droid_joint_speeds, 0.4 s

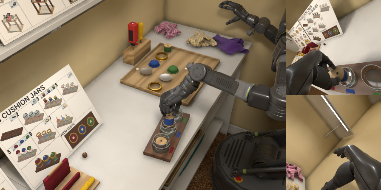R joints -19 10 16 142 2 -18 3, 410 -321 182, 89 -22 -41, 43 9 90, 96, tips 15 -12 123, 21 106 124, 4 106 125, -13 107 122, -28 104 102. L joints 103 98 -103 114 -127 66 -126, 392 546 124, -1 9 -100, -85 -52 -4, 14, tips 15 -26 125, 15 -65 126, 7 -44 69, -10 -41 61, -21 -40 55. Torso joints 261. Base. Camera 43 1491 1025, 34 -70 -63, -90 -44 0

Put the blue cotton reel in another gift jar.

[0.00, 0.00, 0.00, 0.00, 0.00, 0.00, 0.00, 0.00, 0.000, 0.000, 0.000, 0.000, 0.000, 0.000, 0.000, 0.000, 0.000, 0.000, 0.000, 0.000, 0.000, 0.000, 0.000, -0.16, -0.05, -0.14, -0.01, -0.23, -0.19, 0.21, 1.00, 0.000, 0.000, 0.000, 0.000, 0.000, 0.000, 0.000, 0.000, 0.000, 0.000, 0.000, 0.000, 0.000, 0.000, 0.000, 0.000, 0.000, 0.000, 0.000]
